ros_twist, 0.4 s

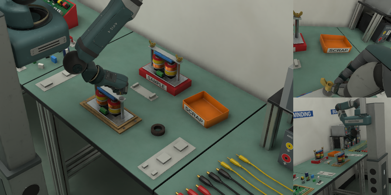R 319 -67 152, 30 24 -92, 68 -73 3, 0, tips 16 41 124, 17 54 125, 6 45 62. Base. Camera -419 -1095 1136, 50 60 -62, 76 -65 -1

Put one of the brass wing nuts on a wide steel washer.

twist: {linear: {x: 0.001, y: -0.002, z: -0.003}, angular: {x: 0.01, y: 0.00, z: -0.02}}
gripper: {position: 0.000}
thumb: {thumb_x: 0.000, thumb_y: 0.000, thumb_z: 0.000}
index: {index_x: 0.000, index_y: 0.000, index_z: 0.000}
middle: {middle_x: 0.000, middle_y: 0.000, middle_z: 0.000}
cmd_vel: {linear: {x: 0.000, y: 0.000}, angular: {z: 0.000}}
